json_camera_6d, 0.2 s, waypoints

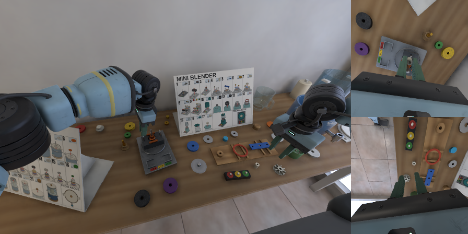R 351 115 471, -1 73 69, -46 -61 64, 27. L -133 57 560, -19 78 60, -45 -61 65, 14. Base. Head -12 43. Camera 561, 0 -73 -69
{"right": {"position": [0.351, 0.115, 0.471], "rotation": [-0.886, 0.315, -0.341, -0.464, -0.610, 0.643], "gripper": 0.027}, "left": {"position": [-0.133, 0.057, 0.560], "rotation": [-0.871, 0.152, -0.467, -0.455, -0.610, 0.649], "gripper": 0.014}, "base": [0.000, 0.000, 0.000], "head": [-0.216, 0.755]}

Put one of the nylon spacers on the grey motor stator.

{"right": {"position": [0.351, 0.116, 0.472], "rotation": [-0.888, 0.313, -0.337, -0.460, -0.611, 0.645], "gripper": 0.027}, "left": {"position": [-0.137, 0.055, 0.564], "rotation": [-0.869, 0.157, -0.468, -0.459, -0.608, 0.648], "gripper": 0.011}, "base": [0.000, 0.000, 0.000], "head": [-0.215, 0.755]}
